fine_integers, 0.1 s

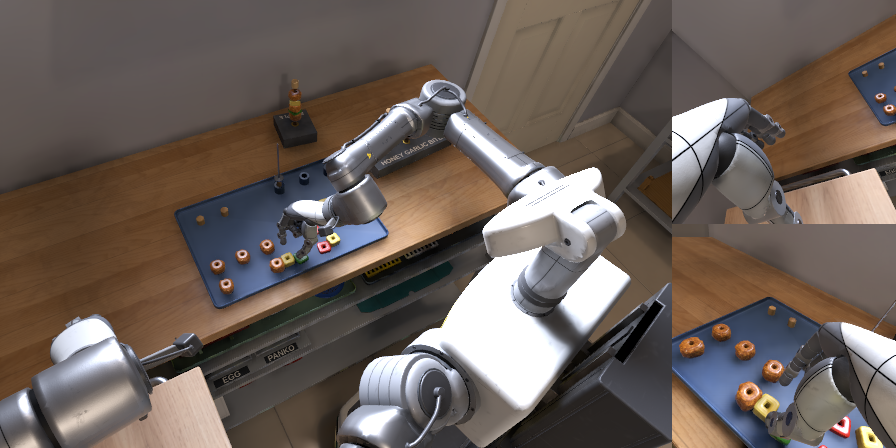R 498 97 56, -1 34 -94, 100 4 0, 19, tips 15 26 134, 17 76 135, 7 47 80, -11 43 71. L 359 505 324, 0 0 -100, -100 0 0, 104, tips 9 10 133, 25 -112 135, 6 -113 135, -11 -113 131. Camera 33 485 967, 39 -45 -80, -69 -72 6
49769,9703,5601,-19860,-20752,-3503,1940,1451,2574,13383,1664,7598,13536,666,4670,7988,-1053,4340,7110,35917,50469,32397,22203,-22197,-8,10370,876,996,13308,2488,-11245,13485,649,-11257,13531,-1133,-11326,13128

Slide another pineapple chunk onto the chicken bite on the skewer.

49815,10431,3473,-19869,-20742,-3506,1899,1472,2603,13389,1652,7568,13532,705,4702,7941,-1055,4339,7120,35946,50481,32382,22196,-22195,-21,10370,876,996,13308,2488,-11246,13485,649,-11257,13531,-1133,-11326,13128
